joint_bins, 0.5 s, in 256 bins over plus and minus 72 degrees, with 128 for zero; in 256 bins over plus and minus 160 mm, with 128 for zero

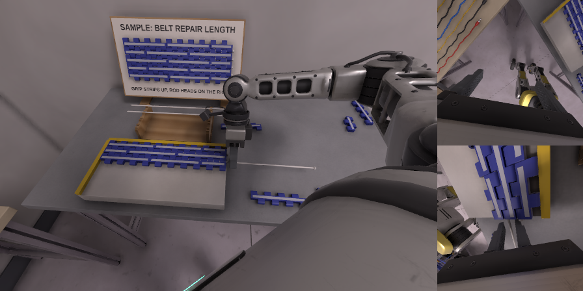R joints 62 60 -82 105 97 -84 -12, 334 -232 44, -35 24 -91, 74 -53 -42, 22. L joints -4 112 42 123 -50 105 -132, 270 300 371, 0 0 -100, 0 -100 0, 110. Torso joints 466. Base. Head -32 51. Camera 105 -40 483, 54 -33 -78, -53 -85 0

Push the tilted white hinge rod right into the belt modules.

125 138 129 133 128 129 123 51 128 128 128 128 128 128 128 255 128 128 128 128 128 128
